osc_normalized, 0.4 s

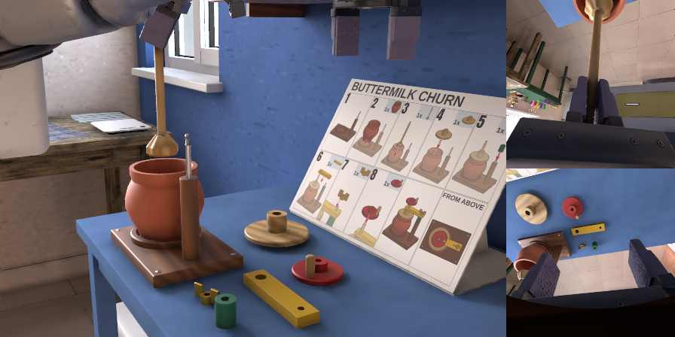R 482 -190 344, 0 0 -100, 0 -100 0, 94. L 297 104 354, -37 22 -91, -50 -87 0, 13. Camera -7 -741 373, 48 84 -25, 87 -49 0

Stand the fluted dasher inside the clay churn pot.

[0.000, 0.000, 0.000, 0.000, 0.000, 0.000, -1.00, -0.001, -0.001, -0.035, 0.000, 0.000, 0.000, 0.99]
